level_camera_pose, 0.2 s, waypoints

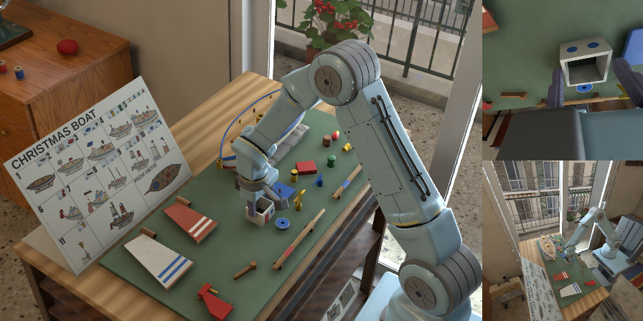R 25 997 993, 0 100 -1, 58 0 82, 64. Base. Camera 1054, 0 65 76, 100 0 0
R506749498500600499558500582064 B500500500

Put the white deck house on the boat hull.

R507753498500600500558500582064
